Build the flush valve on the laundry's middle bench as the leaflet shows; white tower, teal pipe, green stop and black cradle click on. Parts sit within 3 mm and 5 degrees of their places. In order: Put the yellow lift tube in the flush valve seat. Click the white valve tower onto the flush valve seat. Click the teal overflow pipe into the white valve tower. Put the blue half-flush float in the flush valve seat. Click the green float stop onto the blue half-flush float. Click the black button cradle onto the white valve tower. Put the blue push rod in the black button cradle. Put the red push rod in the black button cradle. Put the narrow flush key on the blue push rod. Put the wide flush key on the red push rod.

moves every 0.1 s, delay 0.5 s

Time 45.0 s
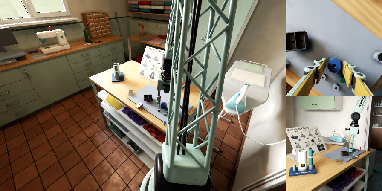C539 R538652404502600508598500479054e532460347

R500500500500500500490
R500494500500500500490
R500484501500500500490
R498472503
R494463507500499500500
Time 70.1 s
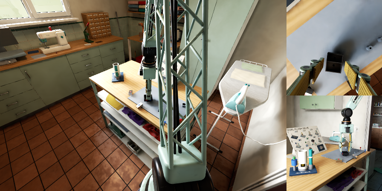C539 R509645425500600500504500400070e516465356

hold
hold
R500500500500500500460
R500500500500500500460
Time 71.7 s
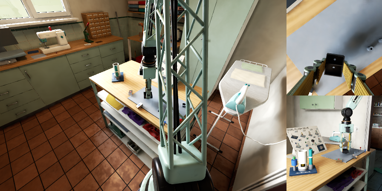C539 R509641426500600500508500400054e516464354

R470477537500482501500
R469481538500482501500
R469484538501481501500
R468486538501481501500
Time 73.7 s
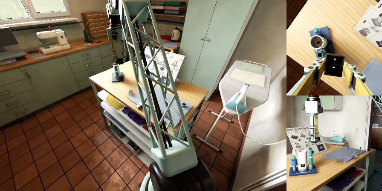C539 R448604498501600499598499481054e486496387

R491514510501492501500
R496512505
R499510503
R500506500
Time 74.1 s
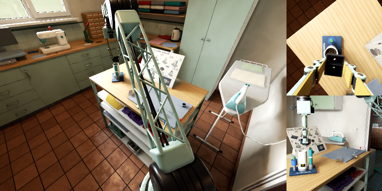C539 R438605510501600499600499504054e478515400

hold
hold
hold
R500505501500499500500
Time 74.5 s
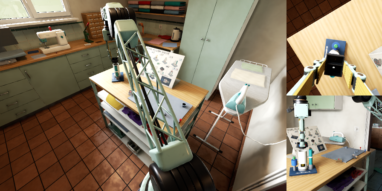C539 R434610516500600500599500516054e475524405

R501510501
R501512500
R500509499501500500500
R500507500
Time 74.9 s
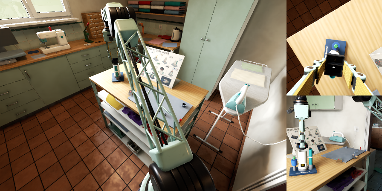C539 R434611515500600500599500516054e475524405

R500507500
R500508500
R500507500
R500509500
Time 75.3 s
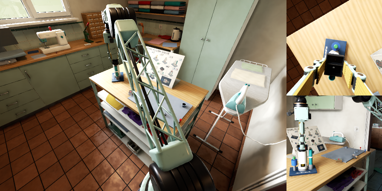C539 R434615516500600500599500517054e475524405

R500511500
hold
hold
R500506500
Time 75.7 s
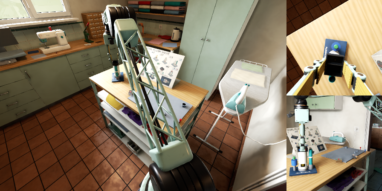C539 R434617516500600501599500517054e475524405

R500502500
R500499500
R500498500
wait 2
R500499500
R500500500500500500515
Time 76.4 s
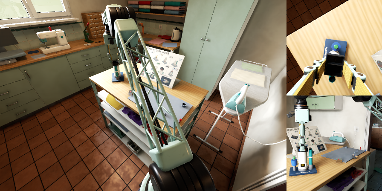C539 R434617516500600501599500517054e475524405

hold
hold
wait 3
R500490500
R501479499500499500500
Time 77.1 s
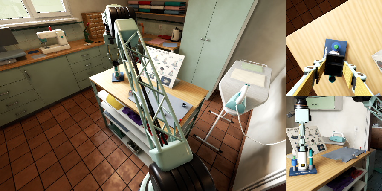C539 R434617516500600500599500517055e475524405

R506470492501495500500
R511469485501490500478
R517474476501486500500
R521483470501485501500
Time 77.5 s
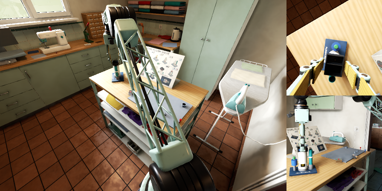C539 R434617516500600501599500517070e475524405

R525487464501484501500
R529487460501483501500
R530490458501482500500
R532492456500481500500
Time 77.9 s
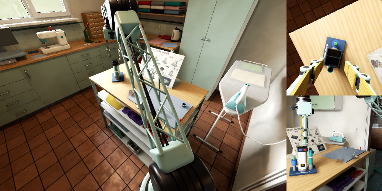C539 R437605511500600502596500527070e477516400

R532494454500481500500
R533495455500482501500
R532496454499482501500
R532497454499482500500
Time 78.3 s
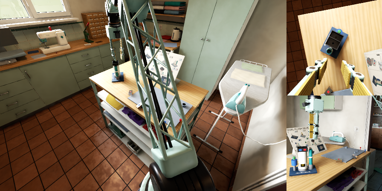C539 R448600496497600505586500550048e486493384

R532499455499482500500
R533500455498482501500
R533501455498482501500
R532502454498482501500
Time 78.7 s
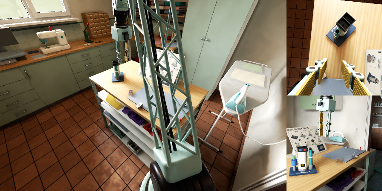C539 R460598479494600507571499570048e497474366

R532502454499482500500
R532504456498482500500
R532504455498482501500
R532506456498482501500
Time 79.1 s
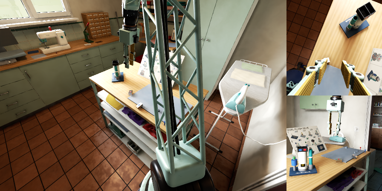C539 R473598459491599507550498587048e506462349

R532506455498482501500
R532507455497482500500
R532509455497482500500
R531511456497482500500
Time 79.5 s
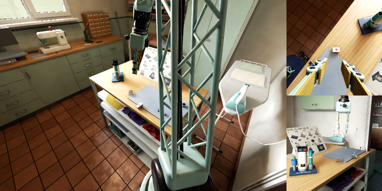C539 R487599439487599506525498597048e515455334

R532512457497482500500
R532513457497482500500
R531515457497482500500
R531518457497482500500
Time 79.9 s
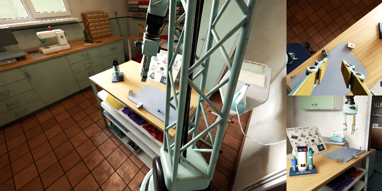C539 R502602417483599501494498600048e522450322

R531521459497482500500
R530524460497482500500
R528529462497482499500
R526534465497482499500
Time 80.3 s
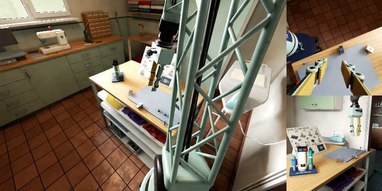C539 R516608398481598496468497595048e527447313

R521537471497485498500
R516537480497488498500
R509534488498491498500
R504529495498495498500
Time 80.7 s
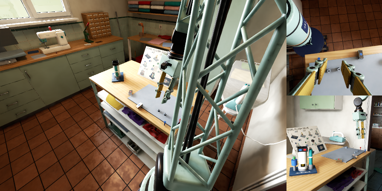C539 R528617380480597490444497583048e531447311

R501521497499497498500
R500513499
R499506499
hold
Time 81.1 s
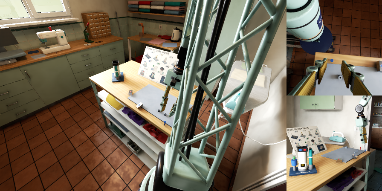C539 R536631369481597485430498571048e537450320

hold
hold
hold
R499508499500501500480
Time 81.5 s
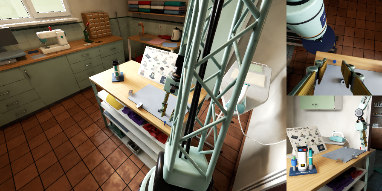C539 R537641367483597482426500567048e539453331

R497515498
R497518498
R498514496
R499510498
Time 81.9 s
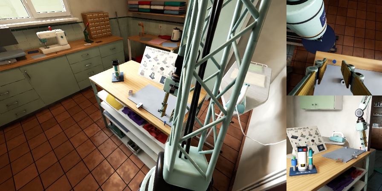C539 R537641367484597482426500567048e538453331

R499505499
R499502500
hold
hold
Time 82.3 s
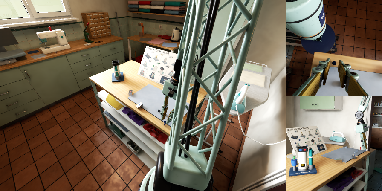C539 R536647366483597482426500568028e539456336

R500500500500500500472
hold
hold
hold
hold
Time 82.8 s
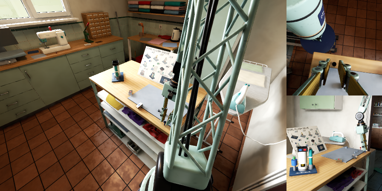C539 R535649366483597482426500568028e540457339

hold
R500498500
R500489500
R500478500
R499466502500501500500
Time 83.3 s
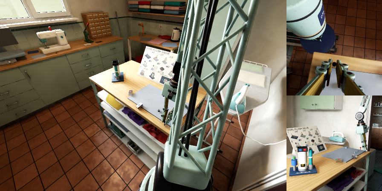C539 R535649366483597482426500568012e540457339

R496458506500502500500
R491453513499503500500
R485453522499504501500
R480458530498506501500
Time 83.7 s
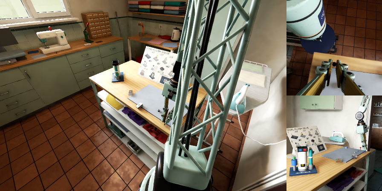C539 R535648365483597482426500568012e539456337

R476464535498507502500
R473469540499507502500
R472473542500507502500
R471477544501508503500
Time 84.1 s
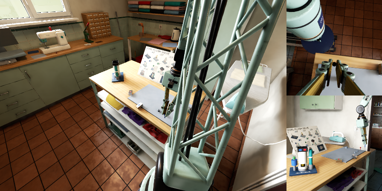C539 R533630369484597484428500570012e534449319

R470480545501508503500
R470482546501508503500
R469484546501508502500
R469486546501508502500
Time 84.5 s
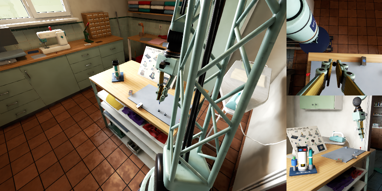C539 R524614383484597484435502576012e529447314

R468488547502508502500
R468489548502508502500
R468490547502508502500
R468492548502508502500
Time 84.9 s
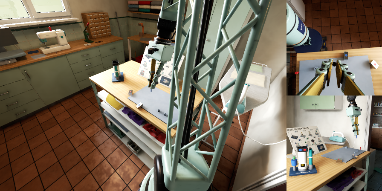C539 R512604401482597485444502583012e526449321

R468493548502508502500
R468494549502508502500
R468495548502508502500
R467496549502508502500
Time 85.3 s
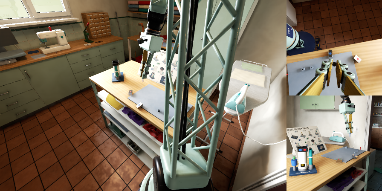C539 R499598421480597487453502588012e521453332

R467497548502508501500
R467498549502508501500
R467499549502508502500
R467500548502508502500
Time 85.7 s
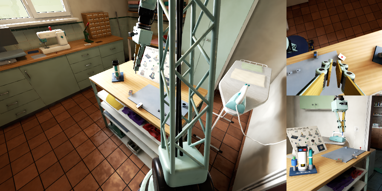C539 R487595439479597489462502593012e516459345

R467501548502508502500
R467502549502508502500
R467504549502509502500
R467505549503509501500
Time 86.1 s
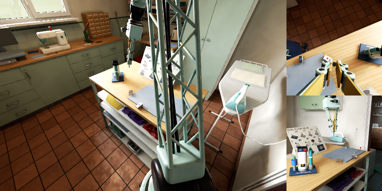C539 R472592462478597492474502597012e510468360

R467506549503509501500
R467508549503508502500
R468510548502508502500
R471513543502508502500
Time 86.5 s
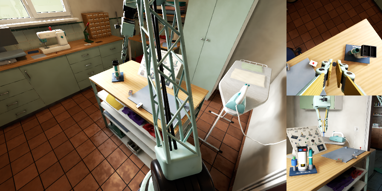C539 R459592482477597494485502599012e503480375

R475516536502508502500
R483518525503506502500
R490519515502504501500
R496515507502503501500
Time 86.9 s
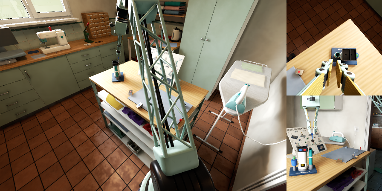C539 R446593502478597498497502600012e494497391

R499510503
R500504500
hold
hold
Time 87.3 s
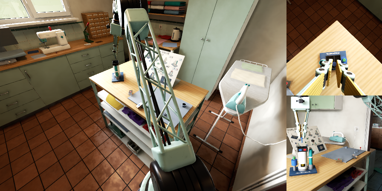C539 R436599517477597500507502600012e488515403

R500500500
R500502500
R500509501
R499515501501500500500
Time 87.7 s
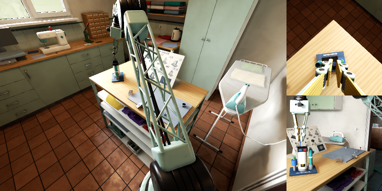C539 R435603519476597502510500600012e487515404

R499517501
R500513500
R501510501
R500508500
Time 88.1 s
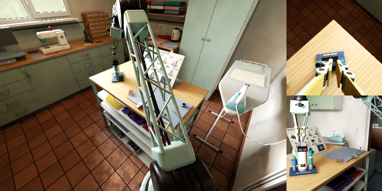C539 R435604519476597502510500600012e487515403

R500505500
hold
hold
R500500500500500500516
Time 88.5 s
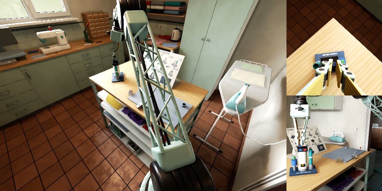C539 R434610519476597503510499600012e487516404

hold
hold
hold
hold
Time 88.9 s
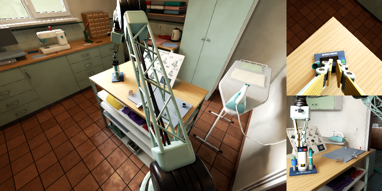C539 R434612519476597503510499600012e487516404

hold
R501491499500499500500
R503481496500498500520
R512474485500496500500
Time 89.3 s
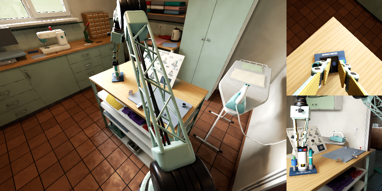C539 R435612519476597503510499600028e487516404

R522476474500494499500
R530479466500493499500
R534484461499492498500
R536488458498492498500
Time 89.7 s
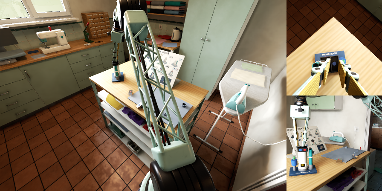C539 R435610519476597503509499600028e487515403

R536490458498492498500
R536492458498493497500
R535494458498493497500
R536495458498492497500
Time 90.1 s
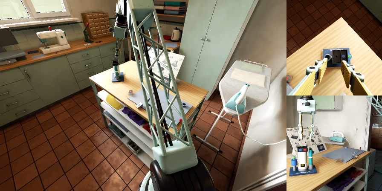C539 R445601507476597502500498600048e493502395

R537496458498492497500
R536498458498493497500
R536499458498493497500
R537499458498492497500
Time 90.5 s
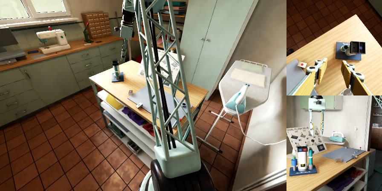C539 R460597489478598500489497599048e501484380

R536500458498492497500
R536501458498493498500
R536502458498493498500
R536503459498493497500
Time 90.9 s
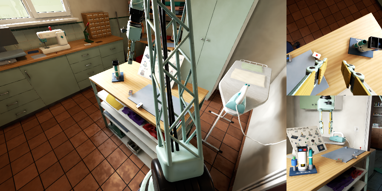C539 R473596474480598499480497598048e509472365

R536503458498493497500
R536504458498493497500
R537505458498493497500
R536507459498493497500
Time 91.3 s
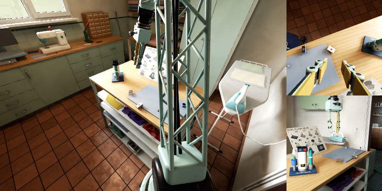C539 R491596453482598497469497595048e516463351

R536507459498493497500
R535508459498492497500
R536509459499492497500
R536511459499493497500
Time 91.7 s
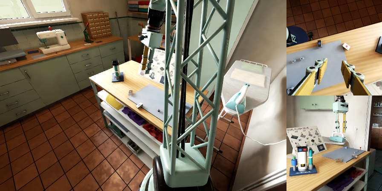C539 R506598435484599496459497591048e522456338

R536511459499493497500
R535513460499493497500
R535515461499493497500
R534518460498493497500
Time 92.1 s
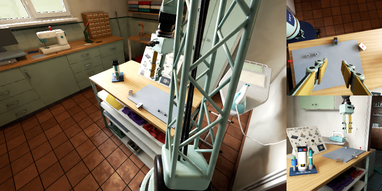C539 R521601417486599495450498586048e527451326

R534520461498493497500
R533522462499493497500
R532526464499493496500
R530531467499493496500
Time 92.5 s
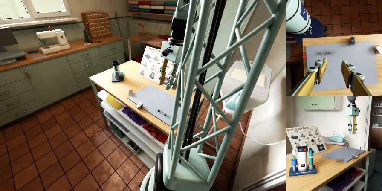C539 R536607400488599495441497581048e531448315

R527536470499494497500
R521537477499495497500
R514536485499496497500
R507531493499497497500
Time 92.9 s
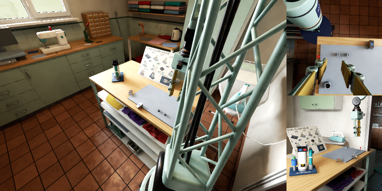C539 R550615383490599494433497574048e535447309

R503525497
R500517499
R500510500
R500504500
